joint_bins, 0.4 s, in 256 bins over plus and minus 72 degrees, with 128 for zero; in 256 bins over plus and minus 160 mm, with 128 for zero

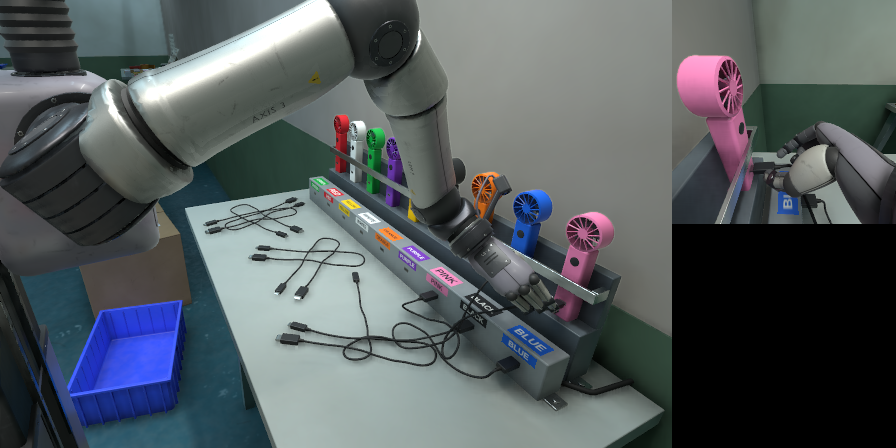R joints 122 14 14 94 78 67 24, 575 -303 934, 67 -31 -67, -41 -91 0, 11, tips 13 23 104, 12 56 105, 5 37 63, -9 34 55. Torso joints 778. Base. Camera 90 -568 1269, 45 78 -43, 87 -49 1

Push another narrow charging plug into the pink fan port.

126 128 128 127 128 128 129 38 128 128 128 128 128 128 128 128 128 128 128 128 128 128 128 128
